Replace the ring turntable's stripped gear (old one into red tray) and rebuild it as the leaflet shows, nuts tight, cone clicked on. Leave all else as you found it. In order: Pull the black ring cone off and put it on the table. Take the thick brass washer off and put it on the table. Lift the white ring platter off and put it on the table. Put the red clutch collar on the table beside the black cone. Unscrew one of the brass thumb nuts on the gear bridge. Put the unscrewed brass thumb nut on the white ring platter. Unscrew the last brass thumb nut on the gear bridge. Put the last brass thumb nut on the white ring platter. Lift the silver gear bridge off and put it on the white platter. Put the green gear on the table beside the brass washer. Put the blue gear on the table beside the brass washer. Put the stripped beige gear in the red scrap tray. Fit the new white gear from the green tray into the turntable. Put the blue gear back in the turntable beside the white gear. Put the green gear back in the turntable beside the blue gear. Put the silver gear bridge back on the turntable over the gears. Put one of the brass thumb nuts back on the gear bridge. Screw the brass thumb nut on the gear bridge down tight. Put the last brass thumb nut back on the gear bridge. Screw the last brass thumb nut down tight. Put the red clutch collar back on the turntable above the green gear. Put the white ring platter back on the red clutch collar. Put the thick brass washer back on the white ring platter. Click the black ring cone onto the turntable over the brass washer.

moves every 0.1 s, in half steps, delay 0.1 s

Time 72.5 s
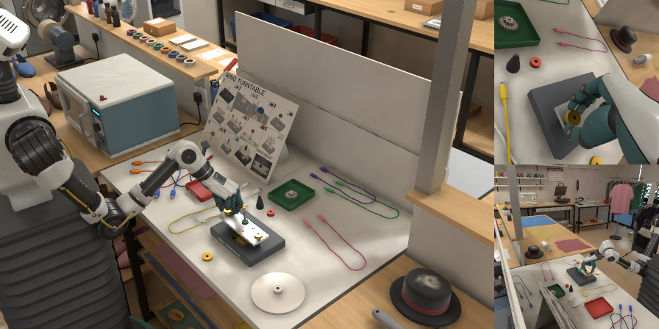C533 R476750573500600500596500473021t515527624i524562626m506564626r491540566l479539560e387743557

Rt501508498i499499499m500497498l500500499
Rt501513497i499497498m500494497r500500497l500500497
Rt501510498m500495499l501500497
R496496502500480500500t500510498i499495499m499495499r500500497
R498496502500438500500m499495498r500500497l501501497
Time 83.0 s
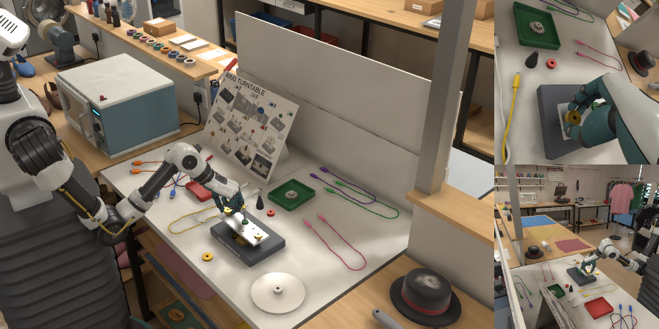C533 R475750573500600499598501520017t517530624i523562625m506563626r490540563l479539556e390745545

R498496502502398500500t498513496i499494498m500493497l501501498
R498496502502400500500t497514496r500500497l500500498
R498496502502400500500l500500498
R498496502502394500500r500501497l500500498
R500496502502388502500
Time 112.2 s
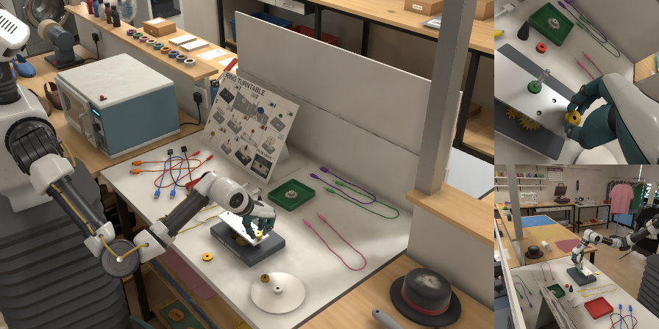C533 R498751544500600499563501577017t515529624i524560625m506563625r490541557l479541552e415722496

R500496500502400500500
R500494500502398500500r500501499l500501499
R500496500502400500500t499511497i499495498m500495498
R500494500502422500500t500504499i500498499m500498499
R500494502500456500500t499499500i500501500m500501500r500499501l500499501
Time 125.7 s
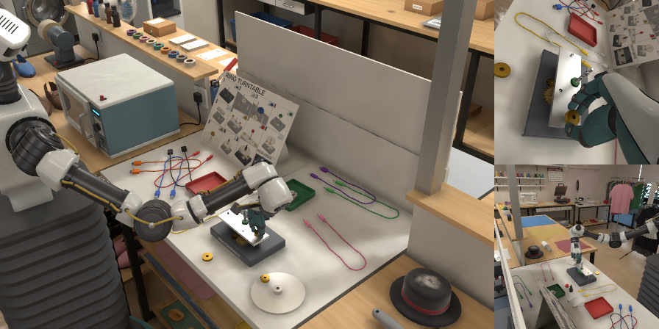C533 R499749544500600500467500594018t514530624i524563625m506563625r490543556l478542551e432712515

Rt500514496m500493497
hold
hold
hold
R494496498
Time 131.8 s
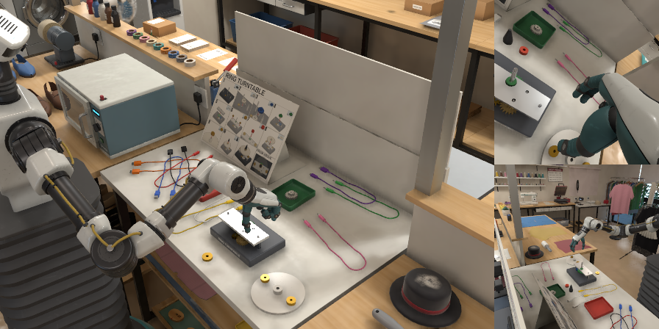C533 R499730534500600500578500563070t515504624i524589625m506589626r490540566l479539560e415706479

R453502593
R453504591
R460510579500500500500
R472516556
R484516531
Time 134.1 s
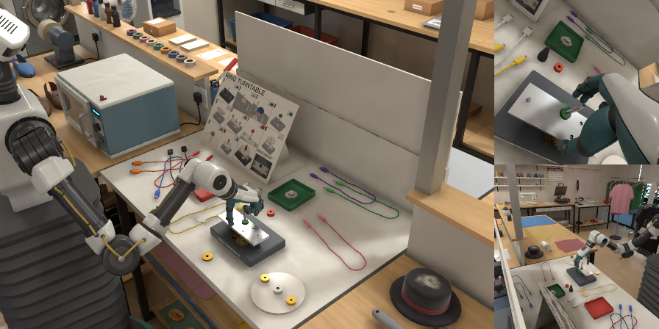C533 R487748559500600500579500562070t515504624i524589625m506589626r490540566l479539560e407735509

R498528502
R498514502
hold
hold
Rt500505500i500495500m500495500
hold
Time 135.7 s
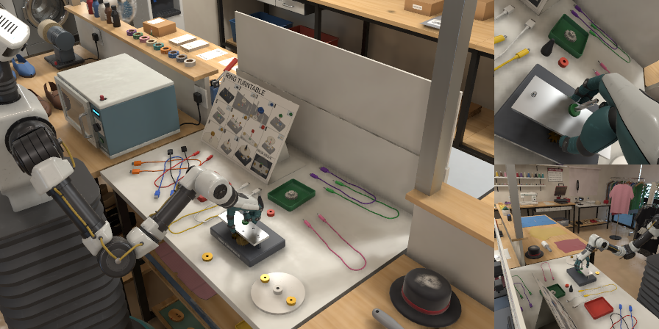C533 R487754559500600500579500562055t515510624i524579625m506581625r490540565l479539559e404737510

Rt501522497i499485498m500491498r500500497l501501498
Rl501501498
R498498502r500500497l500500498
Rl500500498
R498486502t501523497r500501497l500500498
R498464502
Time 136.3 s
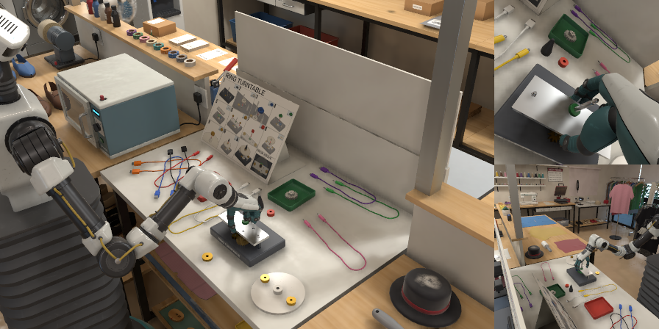C533 R487754559500600500579500562053t515511625i524579625m506579625r490540559l479540554e404737509

R500440502r500501498l500501498
R498424502
R498418498
R501420492r500501499l500501499
R512436467
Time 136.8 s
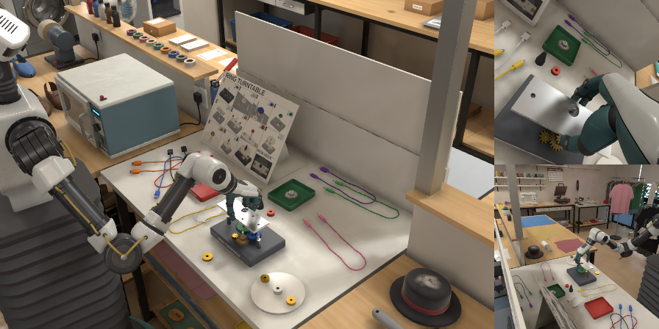C533 R487738558500600500579500562053t514511625i524578625m506579625r490541557l478541552e412731507

R529458434
R541480407t503523497r499502499
R544488395
R542492397
R543496399
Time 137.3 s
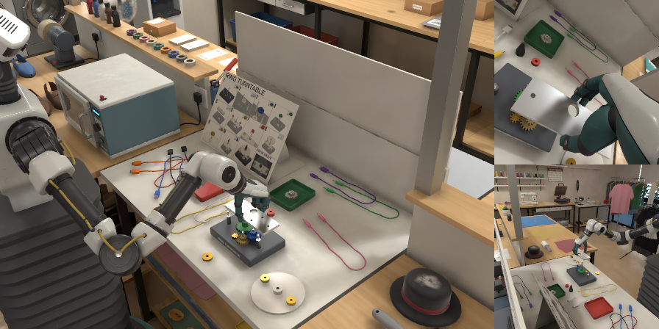C533 R495732541499600500579501562053t515511625i524578625m506579625r490543556l478542551e415715486

R543508403
R543522405
R539542411
R532564424
R522584443
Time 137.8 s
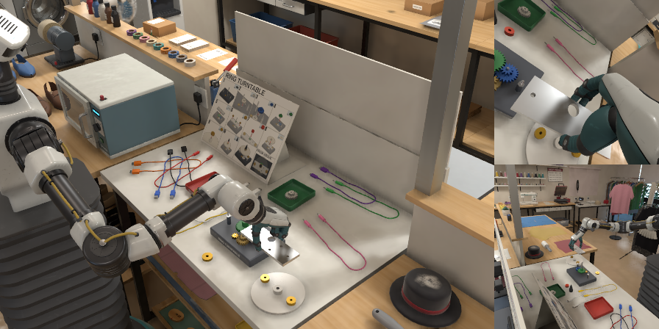C533 R507737515500600500579500562053t515511625i524578625m506579625r490543555l478542551e414699473

R513596465
R505590484
R500572496
R498548500500500498500
R496530502
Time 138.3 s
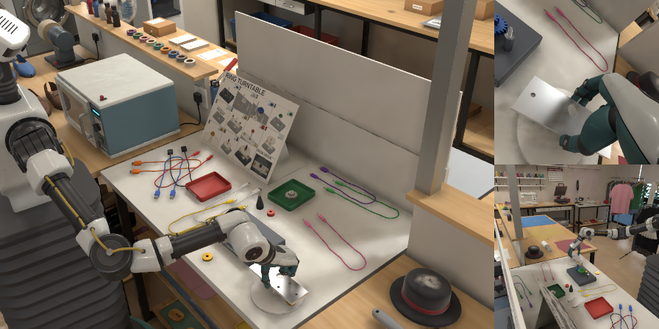C533 R511760506499600500579500562053t515511625i524578625m506579625r490543555l478542551e413710480

R496514502
hold
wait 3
Rt501512499i499493499m500496499
Rt501500500i500500501m500499500
R498494500t500498500i500502500m500502500
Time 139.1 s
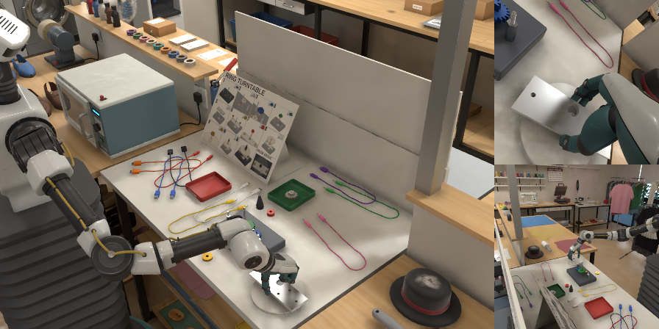C533 R511765506500600500579500562053t515511625i524579625m506579625r490543555l478542551e413712482

Rt500496500i500504500m500504500
Rt500491500i500512499m500511500r500499502l500499501
Rr500498506l501498505
Rt500496500i500507500r500499504l500499503
R498492502t499507499i500491500m500491500r500498508l501498507
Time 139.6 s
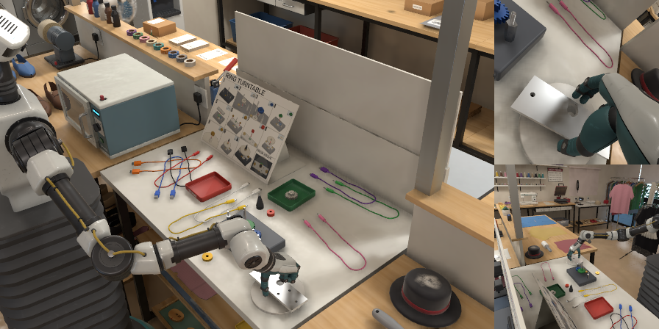C533 R511764506500600500579500562072t516502625i524590625m506589625r490542558l478541552e413712482

R498476502t499511499i499487500m500488500
R496452504t500511500m500488500
R493426508t500512500i500488500m500488500
R493408514t500511500i500488500m500488500
R488402525500498500500t500510500i500493500m500495500
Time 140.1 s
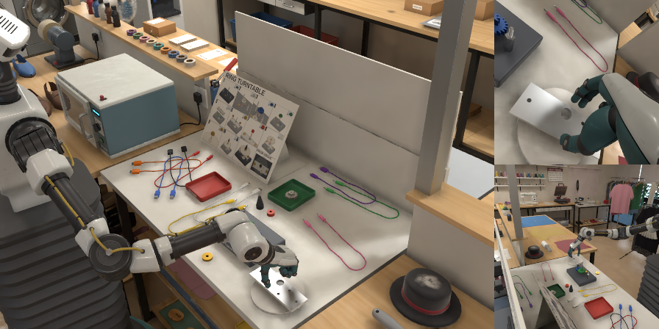C533 R511756507500600500579500562048t515514624i523577625m506576625r490540566l479539559e413708478

R483408539t500508500i500495500m500495500
R476418556500498500500t500503499i500497499m500497499
R469434572500498500500t500503500i500498500m500498500
R464450584t500505499i500497499m500498499
R463468590500498502500t501513497i499494499m500495498r500500497l501501498
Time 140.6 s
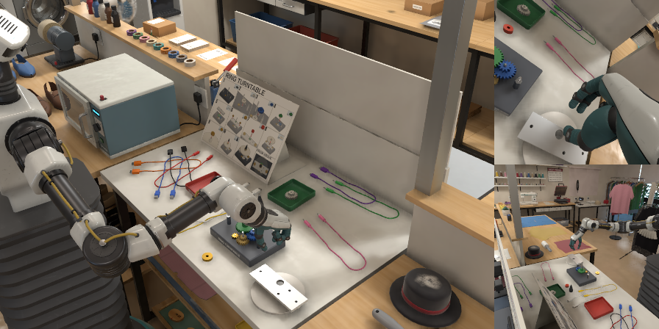C533 R506735518501600500578500563027t515525624i524567625m506567625r490540566l479539559e414699473

R463482594500496502500t500503500i500499500m500498500r501500500l501500500
R463492596t501507499i500497500m500496500r500501498l500500498
R461498597t499493502i501504501m500503502r500500502l500500501
R461500597500498500500m500503501l500500501
R461502595
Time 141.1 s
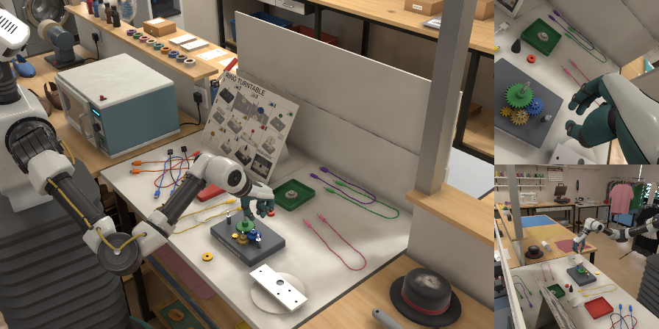C533 R496731545500600500577500564019t515531624i524565625m506565625r490540565l479539558e416719494

R464506588500498500500
R471514566
R481518541
R491512517
hold
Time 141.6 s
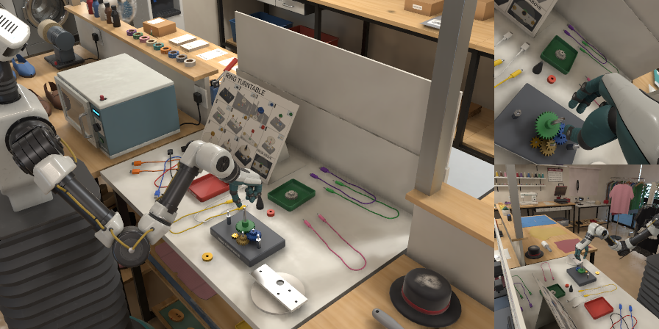C533 R489734562500600500576500565025t515527624i524567625m506567625r490540566l479539559e414731513

hold
R498496502
hold
R498506502
R498524502
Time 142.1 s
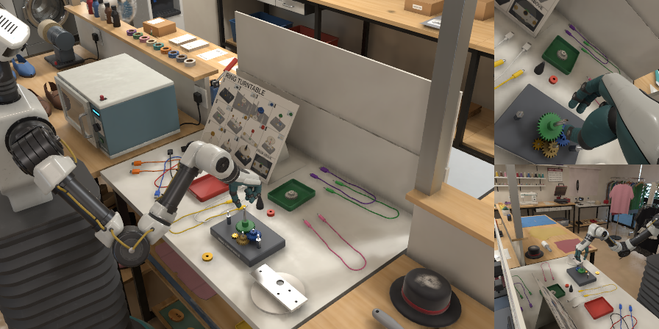C533 R489734562500600500576500565025t515527624i524567625m506567625r490540566l479539559e414731513

R496540502
R496550500
R498556500
R498554500t500502500i500499500m500499500
R498542502t500505500i500495500m500495500
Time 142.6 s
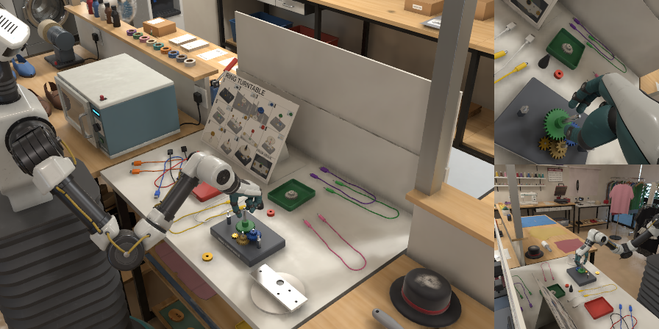C533 R489745561500600500576500565025t515527624i524567625m506567625r490540566l479539559e409734513

R498530502t500505500
R498518502t500505500i500495500m500495500
Rt501500500i500495500m500495500
R498500502i500495500m500495500
Ri500495500m500495500
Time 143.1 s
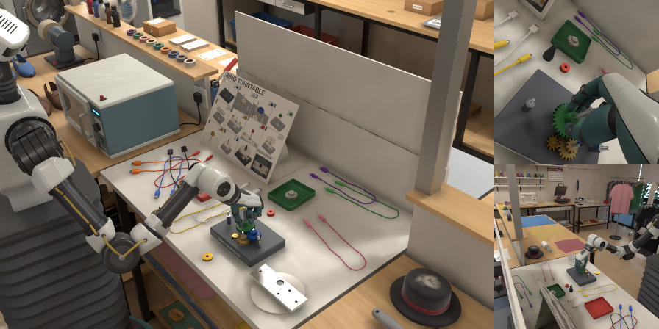C533 R489753561500600500576500565016t515530625i524561625m506561625r490540566l479539559e406737513

Rt500502500i499499500m500499500
Rt500509498i499498499m500498499r500500499l500500499
Rt501515496i499496498m500496497r500500497l500500497
Rt501517495i499494498m500494497l501500497
Rt502515496r500500497
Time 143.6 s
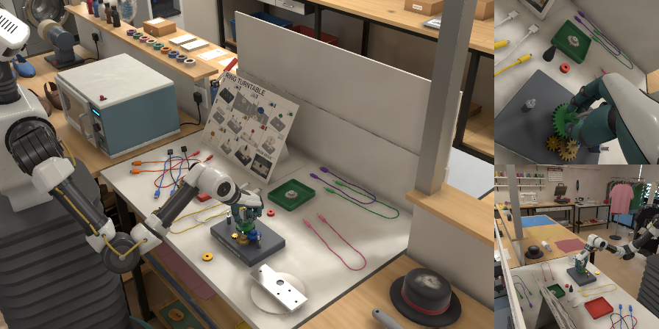C533 R489753562500600500576500565012t515531624i524558625m506559625r490540564l479539558e406737513

Ri498493498m499493497r500500497l501501497
hold
Rr500500497
Rr500501497l500500498
R498484502
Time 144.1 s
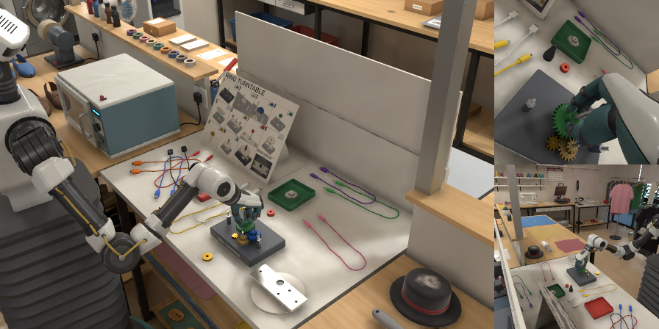C533 R489753562500600500576500565012t515531624i523558626m506558625r490540560l479540554e406737513

R498462502
R498440502r500501498l500501498
R498426502
R498420502
R498420502t500515495r499501499l500501499
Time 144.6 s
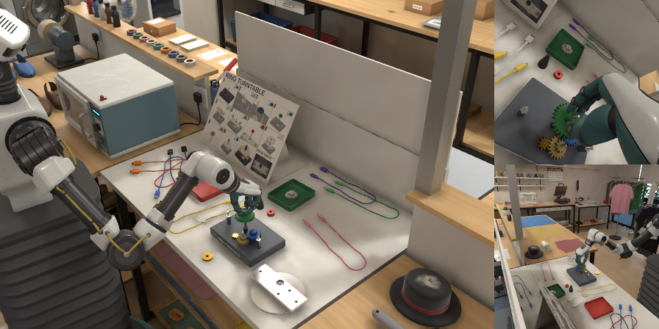C533 R489741562500600500576500565011t516531624i523558626m506558625r490541557l479541551e410734513

R498420502
R496420502
R470434498500502500500
R428456493500508500500
R402490491500514500500t499513496i499492497r500501500
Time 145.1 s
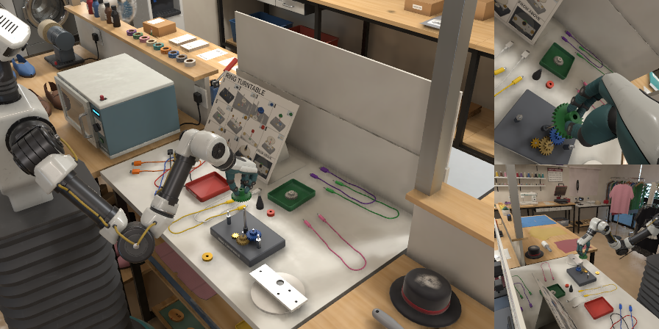C533 R485723561500600500577500564011t516532624i523558626m506558625r490542556l478542551e418727513

R398522493500518500500
R412556494500518502500
R428580495500516502500
R442594494500514500500
R448598492500514500500
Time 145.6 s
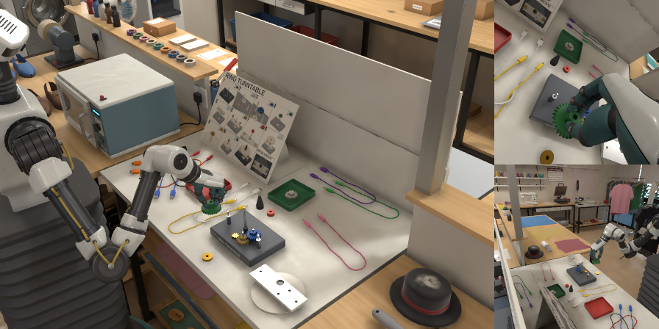C533 R463735559500600500585500552011t515532624i524558625m506558625r490543556l478542551e401737504

R454598493500512500500
R462600493498510500500
R474590496498508500500
R486570499
R496548502
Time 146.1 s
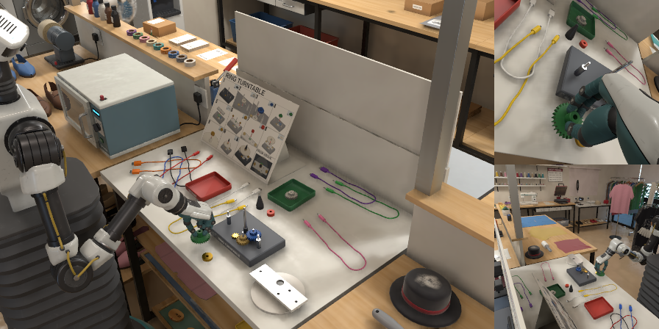C533 R454761557500600500590500544011t515532624i524558625m506558625r490543556l478542551e370747508

R500532502
R500516502
hold
hold
Rt499513496m500494498
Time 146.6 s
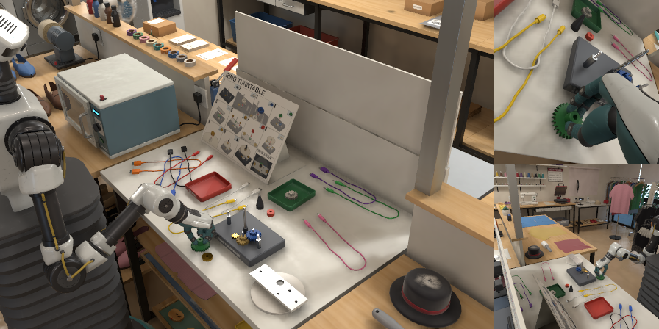C533 R454766556500600500590500544011t515532624i524558625m506558625r490543556l478542551e368747509

Rt499506498i499497499m500497499
R500496502t500499500i500501500m500500499
R500494502t501498500i500502500m500502500
R500492502t501496500i500504500m500504500
R500484504t500494500i500509500m500509500r500499502l500499502
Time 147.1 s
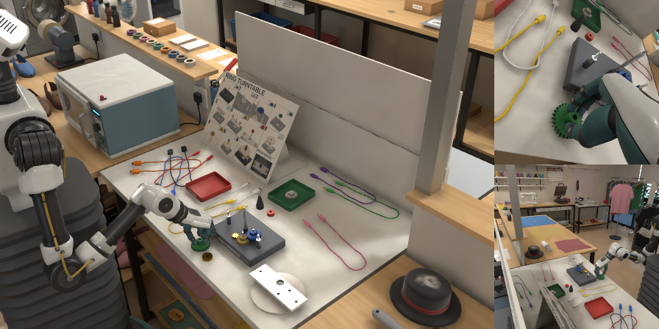C533 R454766556500600500590500544015t515530624i524560625m506560625r490543556l478542551e368747509

R500474504r500497504l500499503
R500466502t500499500i500505500m500505500r500498506l501498506
R500466502r500499503l500500504
R498478502m501500500r500500502l500500502
Rr500500502l500500502
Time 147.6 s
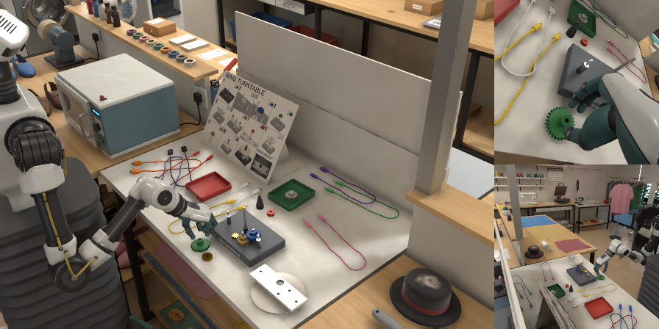C533 R454759557500600500590500544027t515526624i524568625m506568625r490540562l478540556e372747508

hold
Rr500500502
Rr500500502l501500501
Rr500500502l501500501
Rr500500502
R502498502l500499501
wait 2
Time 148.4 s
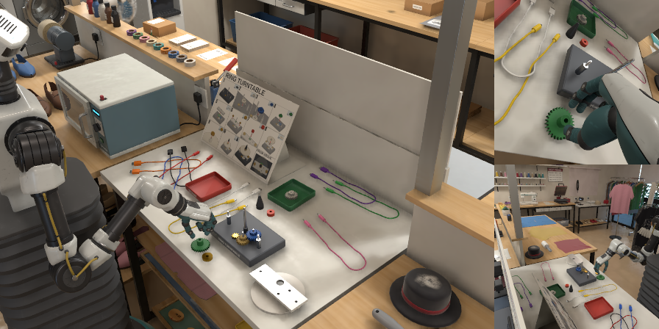C533 R454759557500600500590500544027t515526624i524568625m507568625r490540566l479540559e372747508

hold
Rt500499500i500502500m500499500
Rt500491502i499511502m499492496
Rt500478502i497525502m498479477
Rt500468500i493532499m499478461
Rt500471497i493526496m498487460
Rm500497474
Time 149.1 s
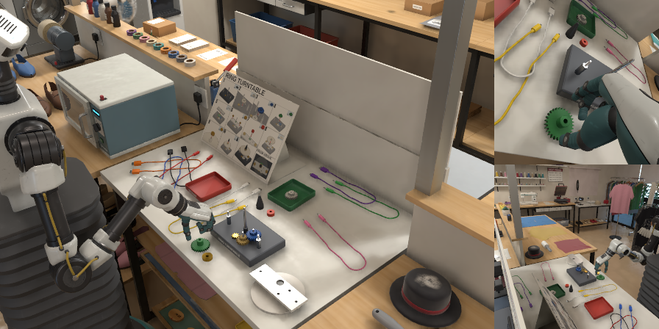C533 R454759557500600500590500544056t515500626i520597627m504545594r490540566l478539559e372747508

Rt500492498m501499491
Ri498502499m501499495
Ri499501500
R500486502500498500500t500513501i499488501
R502464502500494500500t500511501
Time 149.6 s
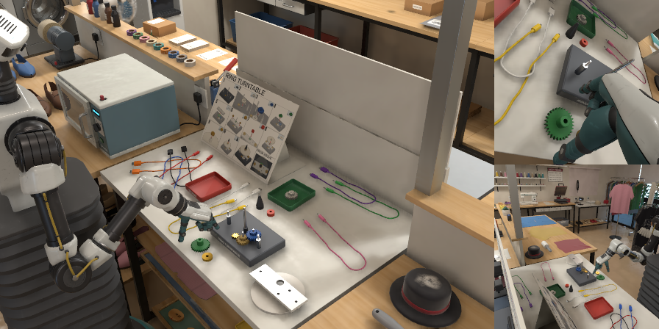C533 R454759557500600500590500544071t515488623i515605624m506543575r490540566l478539559e373747508

R510434503500488500500t500514500i500487499
R524410502500480500500t500510494i500487488
R544408501500472500500t500512487i501486483
R568420499500468502500t501511484i501489485
R588444496500466502500t501510488i502491493
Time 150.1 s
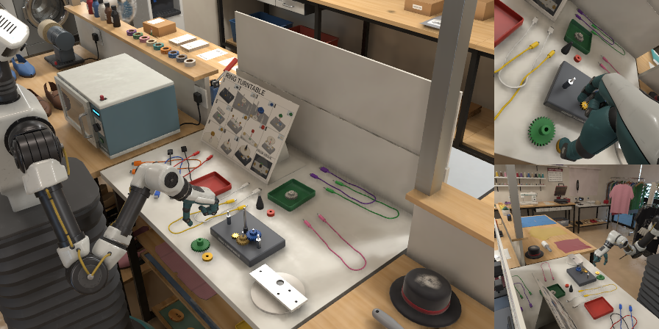C533 R461741556501600500581499559036t515511616i516579611m506543575r490540566l478539559e397731490

R605466496502466500500t500507495i499501500
R613486496502468500500t500504498i500499499m500500498r500500499
R615498494502470500500t500504499i500496500m501500500r501500500
R596510497500476500500t501504499i501494499r500500501
R566520499500484498500m500500501r500500501
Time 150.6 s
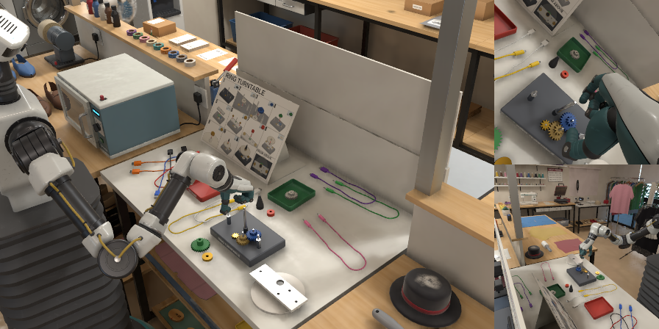C533 R486735554499600500563500578025t516519607i516574608m506543574r490540566l478539559e413723495

R536520501t500499499
R514510499t500502499i501497499m500500498r500500498l500500499
R502500500500500498500t499498500i500499500m500501500r500500499l501500500
Rt500503499i500497499m500500499r500500498l501500499
Rt500501500i499502500m500500501r500500501l500500501
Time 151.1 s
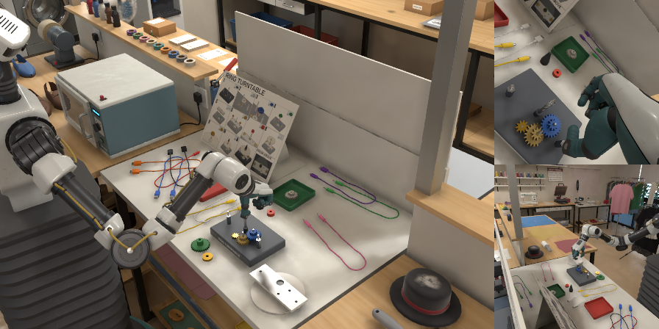C533 R496739554500600500557500582019t516522606i517569607m506543573r490540565l479539559e418723502

R498500502
R496516500i500502501
R496536500
R496552502
R498558502
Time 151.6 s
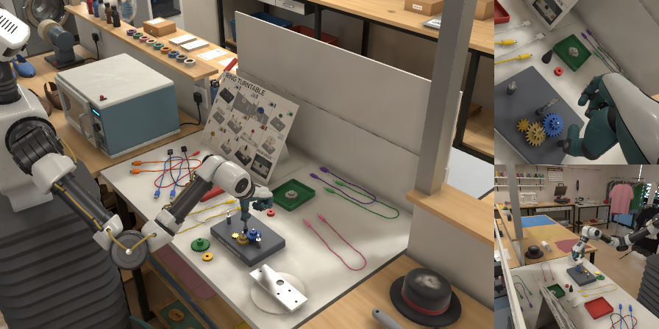C533 R495743554500600500557500582019t516523606i517570608m506543574r490540566l478539560e416725502

R498560500
R498558502
R496544502
R496530502t501504500i500495500
R498516500
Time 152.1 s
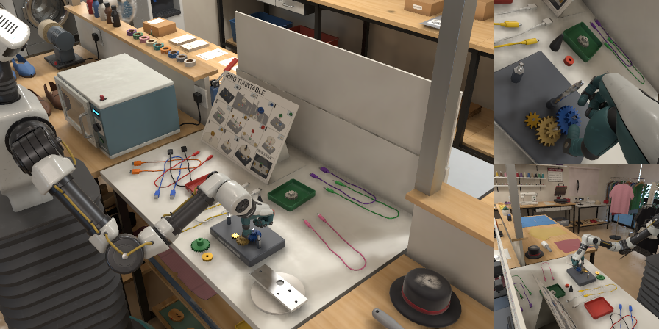C533 R495758554500600500557500582019t516523606i517570608m506543574r490540566l478539560e412730505

Rt501504500i501495500
Ri501495500
Rt500497500i501495500
Ri500495500
Rt500501500i500499499
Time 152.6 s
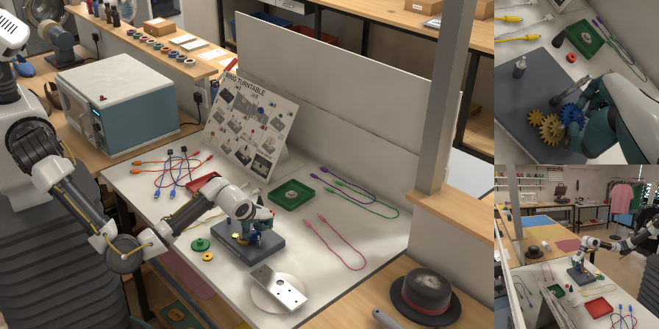C533 R495761554500600500557500582012t517526606i518562608m506543574r490540566l478539560e411731505

Rt500505499i500497498m500500498r500500498l501500499
Rt500508498i501495497m500500497r500500497l501500497
Rt500507498i501493497m500500497
Rt500507498i501492497m500500497r500500497l501500497
Rm500500497r500500497l501501497
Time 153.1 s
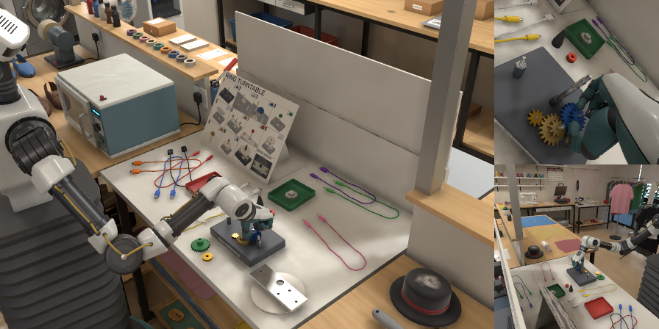C533 R495761554500600500557500582009t517528607i518562608m506543571r490540563l479539557e411731505

Rt500504498i501493497m500500497r500500497
R496498502t500505497m500500497r500500497l500500498
Rt501506497i502492496m500500497r500500497l500500498
Rt500505497m500500497l500500498
Rm500500497r500501498l500501498
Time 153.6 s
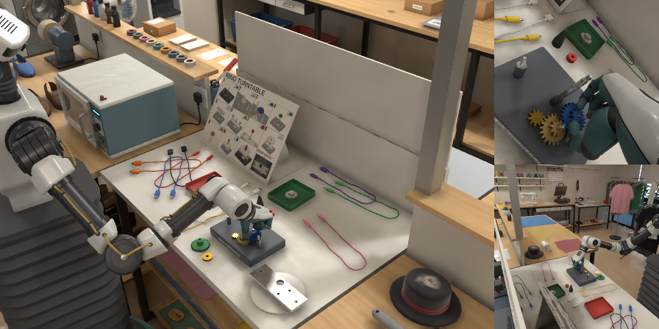C533 R495761554500600500557500582009t517529607i518562608m506544567r490540559l479539554e411731505

Rt500506497i501491496
R498486502m500501498r499501499l500501499
R498468502r499501499l500501499
R498446500500498500500m500501499
R496432500t500504497i501493497m500501499r500501499l500501499
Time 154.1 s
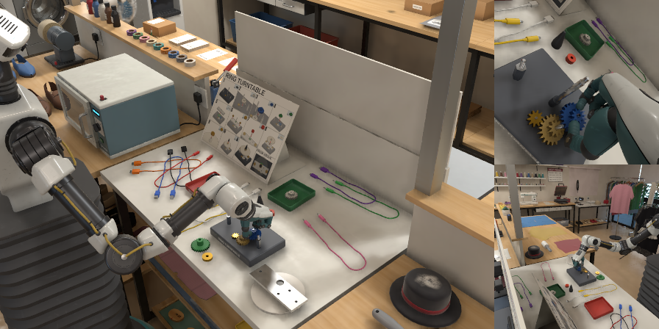C533 R495758554500600500557500582009t517529607i518562608m506544563r490541557l479541551e411730504

R485438483500484500500t501503497i501494497r500501499
R467454454500462500500t501502498i501495498m500500501
R449480432500444500500r500501501l500500501
R435502429500434500500t500503497i501494497r500501500
R428528441502436500500t500504497i501493497
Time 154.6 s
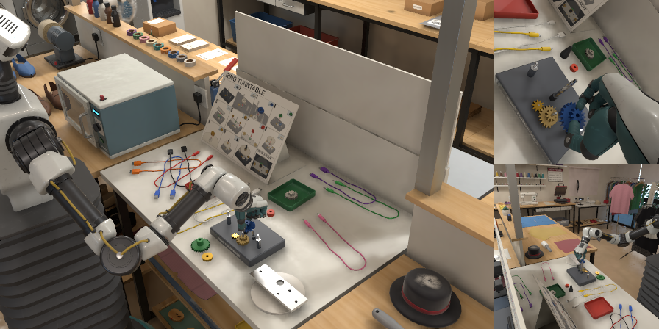C533 R490747546500600500537500593009t517529607i518562608m506545563r490542556l478542551e414718488

R427546457502444502500t500505497m500500499
R432564469500452502500i502492496l500500499
R445576482500460502500t501506496i502491495
R463574489500470502500t501505497i502492496
R482560497500484500500t501504497i501494497
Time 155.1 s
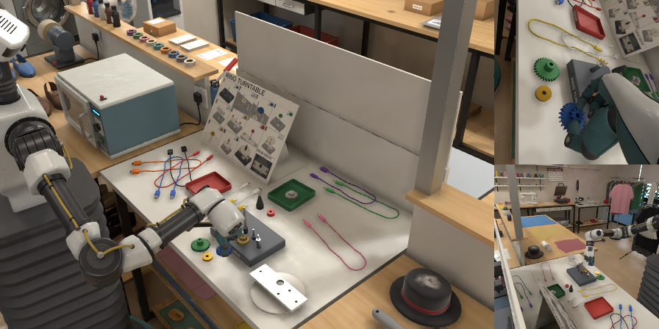C533 R473760535500600500490500599009t517529607i518562608m506545563r490543556l478542551e408710475

R494542500500494500500t500503497
R498526500t500501498i500495498l501500501
R498512500m500500501r500500501
R498504502m500500502
Rl501499501
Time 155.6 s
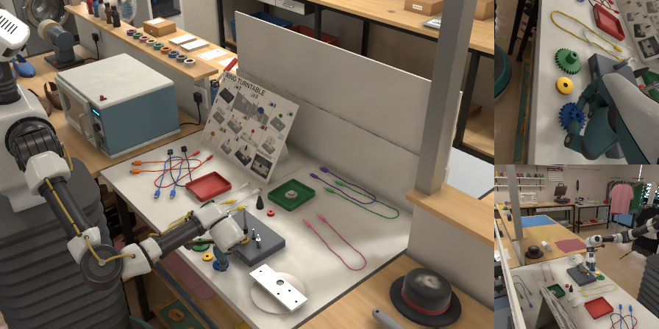C533 R471771534500600500482500598009t517529607i518562608m506545563r490543557l478542551e405717479

hold
hold
R500496502t500501499i500498499
R500494502t500501500i500499500l500501500
Rt500498500i500502500
